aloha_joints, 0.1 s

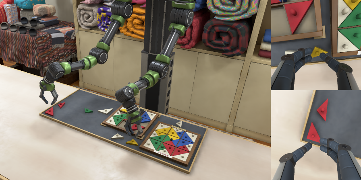R joints 10 36 61 -33 -74 -122, 701 -390 999, 1 0 -100, -42 91 0, 20, tips 0 -19 145, 12 18 146, -12 18 146. L joints -8 35 58 -40 -89 -95, 684 206 966, 0 0 -100, 22 98 0, 20, tips 0 19 145, 12 -18 147, -12 -18 147. Torso joints 753. Base. Camera 1616 678 1809, -79 -40 -48, -46 89 3
[-0.140, 0.612, 1.005, -0.693, -1.552, -1.661, 0.16, 0.000, 0.019, 0.145, 0.012, -0.018, 0.147, -0.012, -0.018, 0.147, 0.176, 0.627, 1.073, -0.582, -1.293, -2.131, 0.16, 0.000, -0.019, 0.145, 0.012, 0.018, 0.146, -0.012, 0.018, 0.146, 0.753, 0.000, 0.000, 0.000]

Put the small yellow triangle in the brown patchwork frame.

[-0.137, 0.718, 0.777, -0.703, -1.502, -1.521, 0.16, 0.000, 0.019, 0.145, 0.012, -0.018, 0.147, -0.012, -0.018, 0.147, 0.177, 0.625, 1.077, -0.581, -1.295, -2.132, 0.16, 0.000, -0.019, 0.145, 0.012, 0.018, 0.146, -0.012, 0.018, 0.146, 0.753, 0.000, 0.000, 0.000]
